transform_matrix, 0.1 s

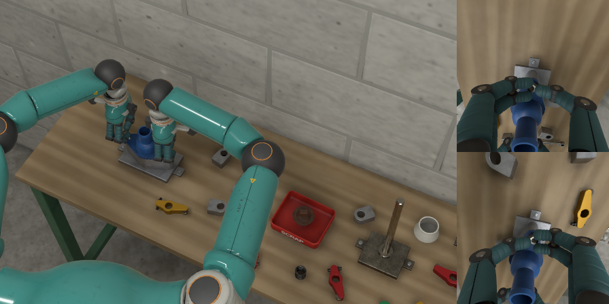R 564 -59 86, 1 0 -100, -100 10 -1, 2, tips 0 -11 130, 12 9 130, -12 7 130. L 613 63 84, 0 0 -100, 96 -29 0, 2, tips 0 12 130, 12 -8 131, -12 -8 131. Base. Camera -470 -370 1677, 55 9 -83, 10 -99 -4
right matrix: -0.099 -0.995 0.006 0.564 -0.995 0.099 0.000 -0.059 -0.001 -0.006 -1.000 0.086; gripper: 0.002; thumb: 0.000 -0.011 0.130; index: 0.012 0.009 0.130; middle: -0.012 0.007 0.130
left matrix: 0.285 0.958 -0.003 0.613 0.958 -0.285 -0.002 0.063 -0.003 -0.002 -1.000 0.084; gripper: 0.002; thumb: 0.000 0.012 0.130; index: 0.012 -0.008 0.131; middle: -0.012 -0.008 0.131
base: 0.000 0.000 0.000

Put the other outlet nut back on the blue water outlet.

right matrix: -0.099 -0.995 0.009 0.567 -0.995 0.099 0.002 -0.051 -0.003 -0.009 -1.000 0.082; gripper: 0.000; thumb: 0.000 -0.009 0.129; index: 0.012 0.007 0.129; middle: -0.012 0.004 0.128
left matrix: 0.284 0.959 -0.002 0.610 0.959 -0.284 -0.003 0.054 -0.004 -0.001 -1.000 0.081; gripper: 0.000; thumb: 0.000 0.008 0.128; index: 0.012 -0.005 0.130; middle: -0.012 -0.006 0.129
